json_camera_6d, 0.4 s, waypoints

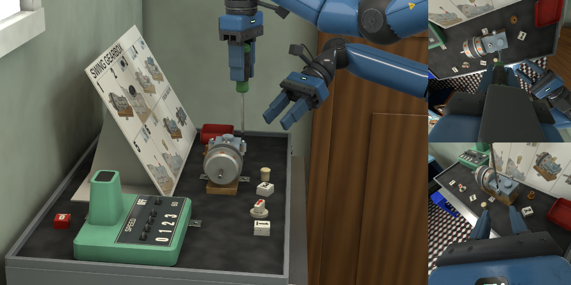R 139 -51 1561, -65 69 -32, -65 -28 71, 42. L 57 -143 1464, 2 95 32, 54 -28 80, 30. Base. Camera 596, 2 -94 -35
{"right": {"position": [0.139, -0.051, 1.561], "rotation": [-0.399, -0.668, -0.628, -0.651, -0.276, 0.707], "gripper": 0.042}, "left": {"position": [0.057, -0.143, 1.464], "rotation": [-0.845, -0.153, 0.513, 0.535, -0.278, 0.798], "gripper": 0.030}, "base": [0.000, 0.000, 0.000]}

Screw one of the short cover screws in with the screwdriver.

{"right": {"position": [0.139, -0.051, 1.561], "rotation": [-0.399, -0.668, -0.628, -0.651, -0.276, 0.707], "gripper": 0.042}, "left": {"position": [0.057, -0.142, 1.462], "rotation": [-0.927, 0.140, -0.349, -0.375, -0.289, 0.881], "gripper": 0.000}, "base": [0.000, 0.000, 0.000]}
